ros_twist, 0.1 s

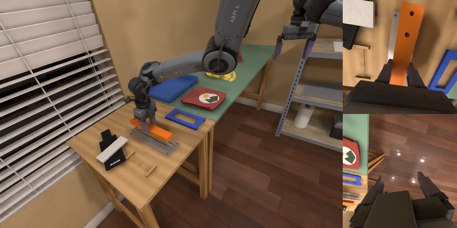R 463 17 297, 0 0 -100, 0 -100 0, 94. L 199 608 82, 1 0 -100, 91 -42 0, 40. Base. Camera -341 304 575, 77 27 -58, 24 -96 -12

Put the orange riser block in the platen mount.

right_twist: {linear: {x: 0.000, y: 0.000, z: 0.000}, angular: {x: 0.00, y: 0.00, z: 0.00}}
right_gripper: {position: 0.094}
left_twist: {linear: {x: 0.001, y: 0.000, z: -0.006}, angular: {x: 0.00, y: 0.00, z: 0.00}}
left_gripper: {position: 0.029}
cmd_vel: {linear: {x: 0.000, y: 0.000}, angular: {z: 0.00}}
